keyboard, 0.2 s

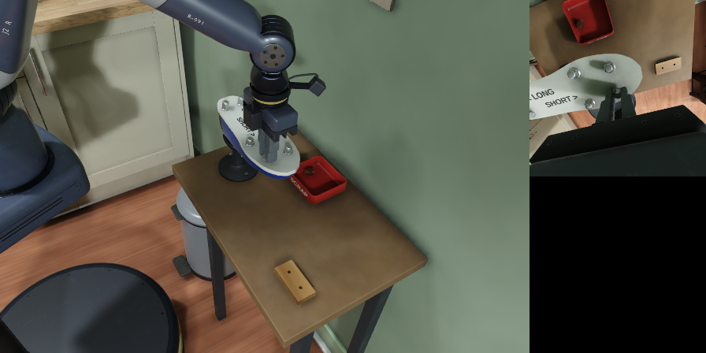R 22 559 627, 1 100 -1, 51 -1 -86, 14. Camera 752, 2 71 71, 100 -3 0

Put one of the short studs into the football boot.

> z15
